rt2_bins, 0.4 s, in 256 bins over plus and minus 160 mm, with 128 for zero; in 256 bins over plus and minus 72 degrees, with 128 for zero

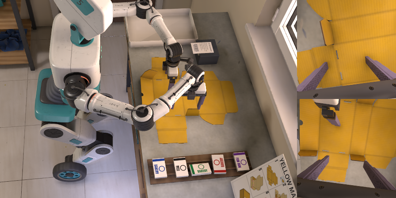R 544 -189 99, 0 0 -100, 100 -2 0, 116. L 489 10 15, 1 0 -100, -1 -100 0, 127. Base. Camera 203 -1147 1613, 9 55 -83, 100 -5 7

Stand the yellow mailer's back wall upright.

0 142 129 95 128 128 128 23 128 128 128 128 128 128 0 128 128 128
